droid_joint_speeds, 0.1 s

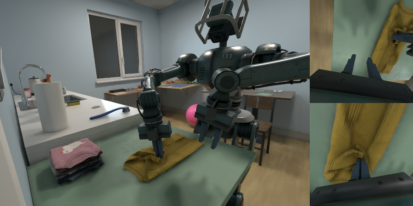R joints 82 2 -96 50 95 -79 14, 552 10 871, -7 11 -99, -55 83 13, 3. L joints 94 44 -101 102 -82 71 56, 464 151 936, 0 -21 -98, 1 -98 21, 34. Torso joints 397. Base. Camera 897 369 1182, -66 -71 -23, -72 69 -5

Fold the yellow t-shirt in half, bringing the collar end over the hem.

[0.00, -0.03, -0.03, 0.04, -0.05, 0.03, 0.07, 0.95, 0.00, 0.00, 0.00, 0.00, 0.00, 0.00, 0.00, 0.69, 0.000, 0.000, 0.000, 0.00]
